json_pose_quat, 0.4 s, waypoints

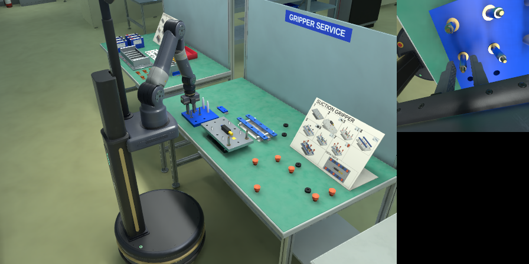R 358 167 60, -1 0 -100, 100 1 -1, 28. Base. Camera -440 -1590 1140, 36 76 -54, 89 -46 -5
{"arm": {"position": [0.358, 0.167, 0.060], "rotation": [0.001, -0.702, -0.712, 0.003], "gripper": 0.028}, "base": [0.000, 0.000, 0.000]}

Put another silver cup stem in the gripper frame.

{"arm": {"position": [0.359, 0.167, 0.048], "rotation": [0.002, -0.702, -0.712, 0.000]}}
